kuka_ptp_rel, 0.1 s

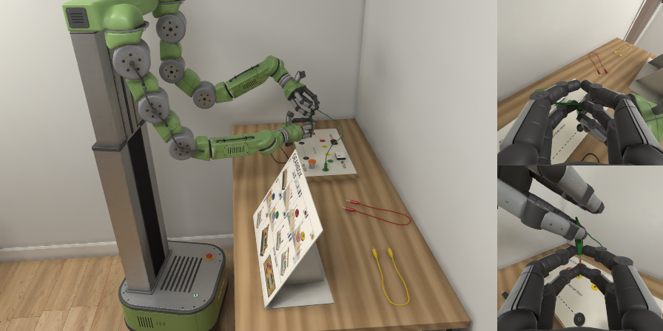R joints -21 15 -2 76 93 -39 14, 619 154 182, 59 81 -9, 81 -59 1, 6, tips 18 -12 146, 18 11 146, -18 5 145, -18 -6 145. L joints 14 -6 38 85 69 -89 75, 633 162 245, 69 -51 -52, -56 -83 8, 0, tips 18 8 146, 18 -7 145, -18 -9 146, -18 10 146. Torso joints 782. Base. Camera 688 -1484 980, -17 84 -51, 98 17 -5

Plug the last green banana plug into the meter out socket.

R: GRIP(0.0)
L: SET_thumb({thumb_x 0.0, thumb_y -7.0, thumb_z -3.7})
L: SET_index({index_x 0.0, index_y 11.1, index_z -5.4})
L: SET_middle({middle_x 0.0, middle_y 9.9, middle_z -4.6})
L: SET_ring({ring_x 0.0, ring_y -9.9, ring_z -4.7})
